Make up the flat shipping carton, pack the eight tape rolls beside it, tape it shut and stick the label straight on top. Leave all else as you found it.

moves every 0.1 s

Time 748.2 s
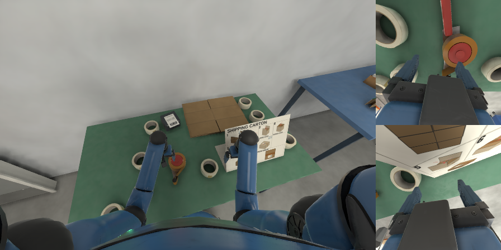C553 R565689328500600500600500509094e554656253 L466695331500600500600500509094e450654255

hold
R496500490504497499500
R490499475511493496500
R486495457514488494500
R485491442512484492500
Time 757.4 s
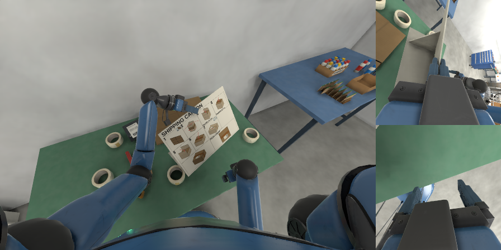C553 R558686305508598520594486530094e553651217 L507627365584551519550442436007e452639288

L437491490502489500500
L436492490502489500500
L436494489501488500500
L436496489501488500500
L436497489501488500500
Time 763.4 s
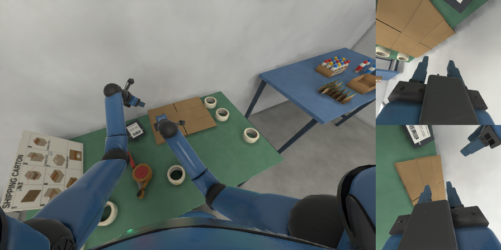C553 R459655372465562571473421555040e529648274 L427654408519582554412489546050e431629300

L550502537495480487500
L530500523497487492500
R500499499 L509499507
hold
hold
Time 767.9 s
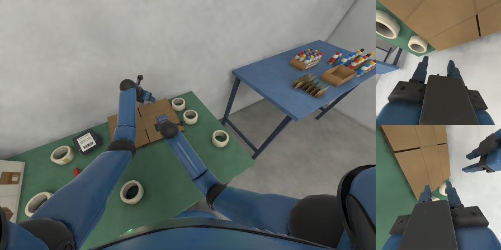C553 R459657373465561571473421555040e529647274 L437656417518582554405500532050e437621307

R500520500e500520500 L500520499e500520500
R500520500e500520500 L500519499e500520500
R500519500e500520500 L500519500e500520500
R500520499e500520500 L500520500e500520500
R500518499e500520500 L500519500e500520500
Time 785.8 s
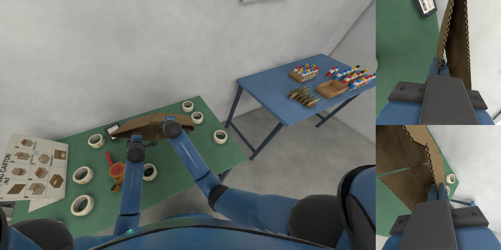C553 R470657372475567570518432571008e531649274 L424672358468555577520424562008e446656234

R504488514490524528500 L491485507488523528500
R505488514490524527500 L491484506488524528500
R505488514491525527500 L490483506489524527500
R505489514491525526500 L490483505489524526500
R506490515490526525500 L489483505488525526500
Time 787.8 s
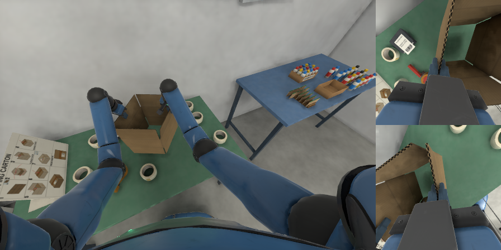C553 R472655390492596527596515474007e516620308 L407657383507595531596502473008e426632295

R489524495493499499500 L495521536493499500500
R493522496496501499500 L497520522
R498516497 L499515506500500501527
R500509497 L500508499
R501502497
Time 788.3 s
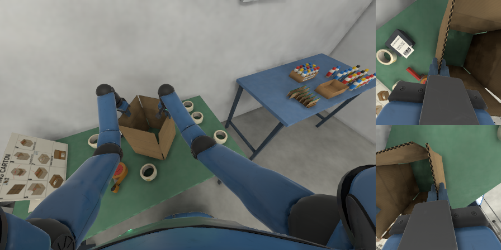C553 R469665388493598520596512474007e515618309 L405666392507597525597499474008e425624303

hold
hold
hold
hold
hold
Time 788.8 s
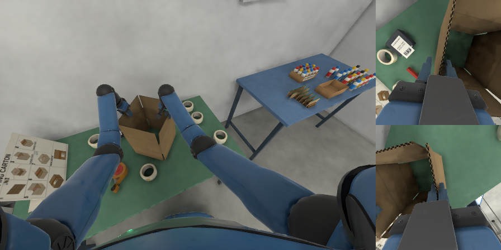C553 R469666388493598519596512474007e515618309 L405666392507597525597500474035e425624302

L499499499
L487499503
L473500507
L467503509
R501501500499499499527 L469504508
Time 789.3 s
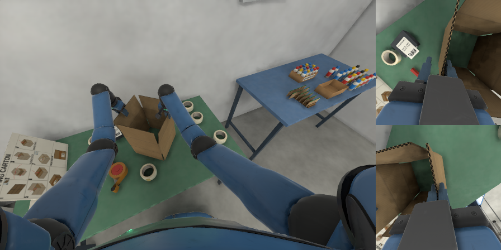C553 R469665388492598520596513474008e515618309 L396667395507597525597500474035e420618306

R502502500 L493493498
L518479488
R504501498499500498500 L521481488
L510491494
hold
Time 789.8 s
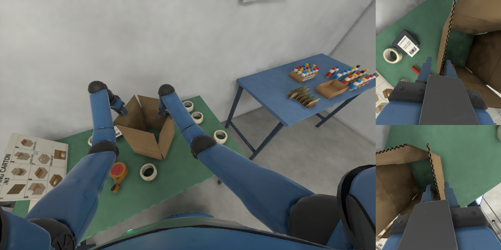C553 R469666388493598519596512474034e514618309 L399661392507596525597500474035e421621304

hold
hold
hold
L501499500
hold
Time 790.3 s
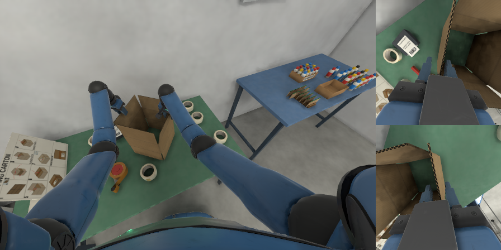C553 R470666388494598519596511474034e515617309 L399662392507597525597500474035e422621304

hold
hold
hold
R499500501
R499501501 L500501501
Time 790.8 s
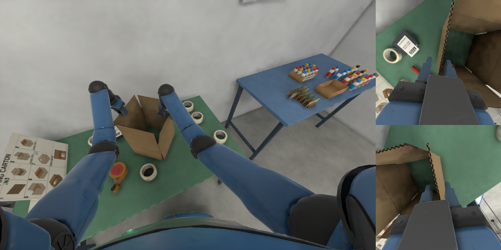C553 R469666388493598519596511474034e515617309 L399661392507597525597500474035e422621304

hold
hold
R501499500 L500499500
hold
R500493498 L499490497
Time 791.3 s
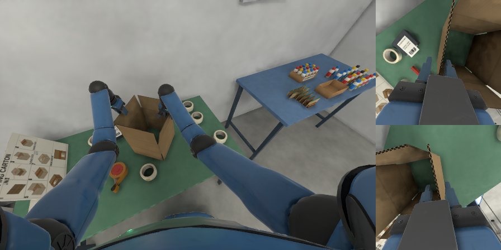C553 R469666389493598519596511474034e514617310 L399662393507597525597500474035e422621304

R501479496 L498470492
R502469494 L498465491
R503465492 L499480494
R502472493
R501487497 L500499500
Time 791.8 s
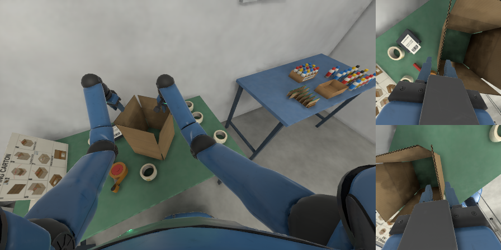C553 R470651386493598519596512474034e514617310 L398651390507597525597500474035e421620305

R500498500
hold
hold
B500501501
B504505506
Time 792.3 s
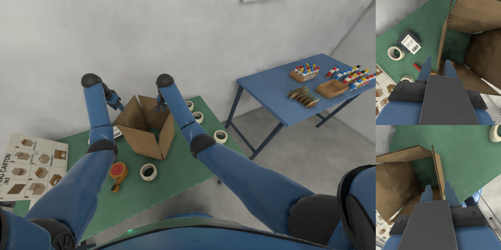C553 R470651386493598519596511474034e514617309 L398651390507597525597500474035e421620304

B509510512
B515516518
B519521524
L495504503 B522525528
R496501502 B524528531
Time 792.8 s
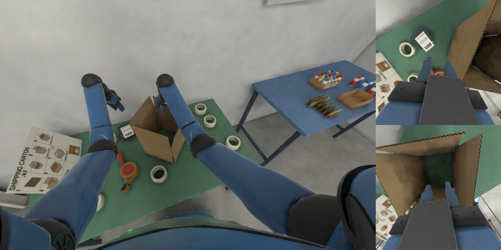C553 R470651385493598519596511474034e517617308 L398651390507597525597500474035e423620304

B526530534
B526530535
B525529533
B524527531
B521524528
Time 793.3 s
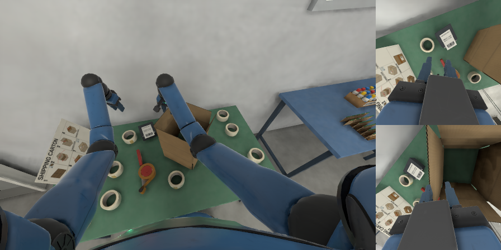C553 R470651386494598519596511474034e515617310 L398651390507597525597500474035e421620304

B518521524
B514516518
B509510511
B504504505
hold
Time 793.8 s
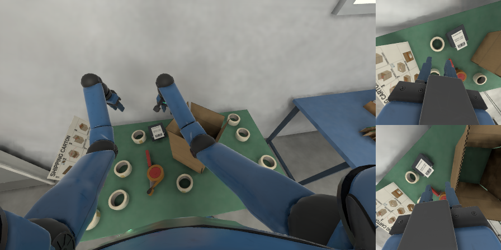C553 R471651385494598519596511474034e515617309 L399651390507597525597500474035e422620304

hold
hold
hold
hold
hold
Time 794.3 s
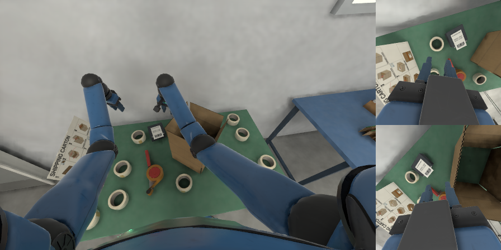C553 R470651386493598519596511474034e514617309 L398651390507597525597500474035e421620304

hold
hold
hold
R519493515499485503466 L529498489501489494540
R534488530498469506500 L555498480502477488540
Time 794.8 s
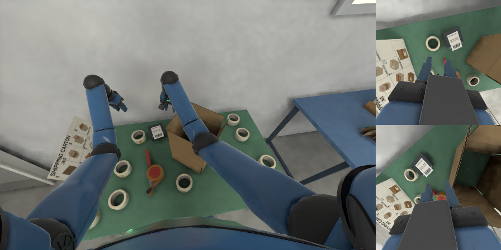C553 R476649391488598516599514490034e517616312 L407650387510596527599494486035e423623303

R541487530501460505500 L565499476502474486540
R540489523507455502500 L566497476502475485540
R537491517513453499500 L565496474502475484540
R534491514516452498500 L563495471501476483540
R532493512517453496500 L562495470501477481500
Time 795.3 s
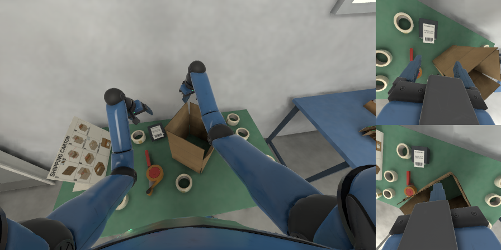C553 R495644402473595517570507571000e530614319 L441648373521590539589466531090e437640287

R532494512519453495500 L561495470500478480500
R532495512520453495500 L561494469499479480500
R533496512520454494500 L561493469498480479500
R533499511522455493500 L559493470497482479500
R531502509523456494500 L555492470496484479500
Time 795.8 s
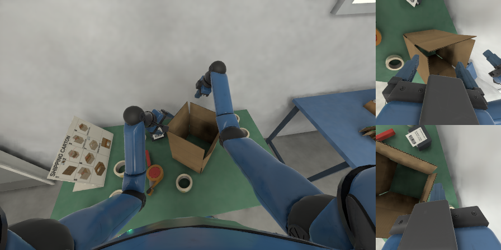C553 R513642408464590526489468594000e542617319 L474645357537580548552440560094e447650270

R527506506523459495500 L553492469496485479500
R523512503522463496500 L548492471496486481500
R518519498521469498500 L529495482497492488500
R513523495518477501500 L510498494
R507516496510488501500 L501500500
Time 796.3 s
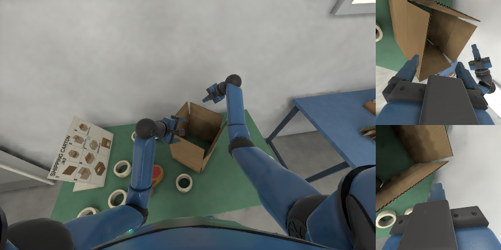C553 R524651409449580533443440556000e553626313 L491642348546572551528434569094e451653260

R502505499503496500500
hold
hold
hold
hold
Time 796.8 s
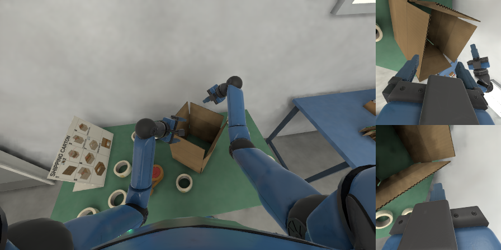C553 R524651408449579533442440555000e554627312 L491642347547572551528434569094e451653259

R501510500496500503500 L502512501496500502500
R502520501493500505500 L503525503492500504500
R503524503492500505500 L503529504491500505500
R502523502492500505500 L503526505492500505500
R497516493495501503500 L506518511495500503500
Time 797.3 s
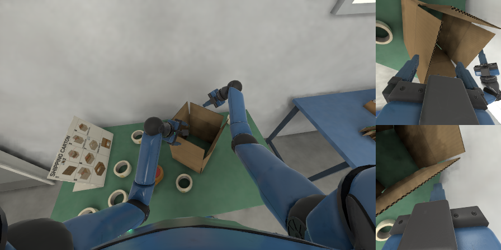C553 R525661409443578524446442561000e556623315 L492654349542581541532445577094e452652261

R491508483498500500500 L510510516
R487502477497500498500 L512504519499500501500
R486499475496500498500 L512502520499500501500
R485502474495499497500 L513504522499500501500
R485508475494498497500 L513507523499501501500
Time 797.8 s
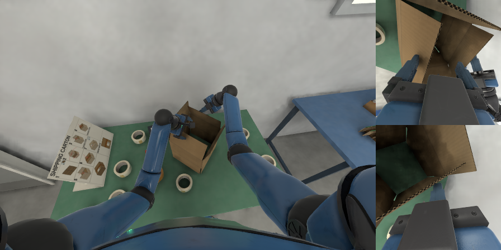C553 R518664397446582518444449565000e552631308 L499659361540584537534449579094e456648272

R486514477493498498500 L513511522499501501500
R487520480493499498500 L512515519499500500500
R489524483493499497500 L510518517499500501500
R492527486493499497500 L508522514498501501500
R496529492493499497500 L507525512496501502500
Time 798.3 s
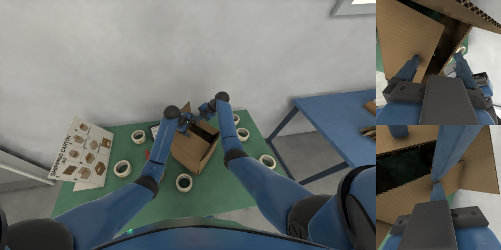C553 R513673388449586508441458569000e549635305 L504667370538586533536453581094e459644280

R500528497493499497500 L505527510495501503500
R502524502494499497500 L504527507495501503500
R504516505494500496500 L503526503495501503500
R510492508496500497500 L501518501497501502500
R517467509498502500500 L500511500497501501500
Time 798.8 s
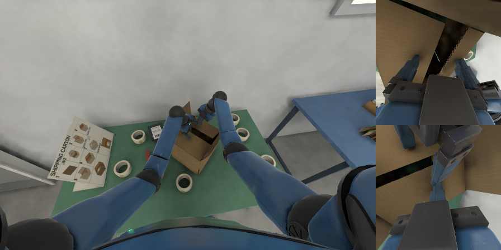C553 R515677389453589498439469573000e548630310 L506678373534591524540463584094e462641285

R533457500497513505500 L500512500493501503500
R546460486495525510500 L501514499489502507500
R549463475494531513500 L502515498486503509500
R544464468495532515500 L502514497485504508500
R536465461495533518500 L501514497485504508500
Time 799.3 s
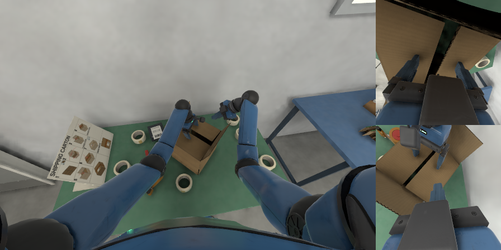C553 R537655377440577519489468594000e560640297 L506683373523597501547488587094e466631296

R529466456494534520500 L500513498486503508500
R524475454493531520500 L499508498491502505500
R522488454492528519500
R527502452490531520500
R531510452489531521500
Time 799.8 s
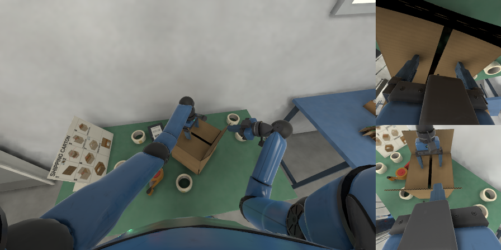C553 R553648351435559548554491584000e562653265 L507685373517598491549500587094e470621304

R521508469492520514500
R507503490497507505500
hold
L499505499
hold
